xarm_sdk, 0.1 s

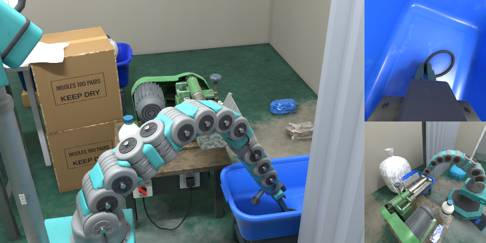R 270 -678 241, 12 -46 -88, -97 -26 0, 7. Camera -925 -144 1401, 85 -11 -51, -15 -99 -4
arm.set_servo_cartesian([269.8, -678.3, 241.1, 179.7, -28.2, -74.8])
arm.set_gripper_position(74)

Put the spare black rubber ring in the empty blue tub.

arm.set_servo_cartesian([270.0, -678.7, 241.6, 179.7, -28.2, -74.7])
arm.set_gripper_position(254)
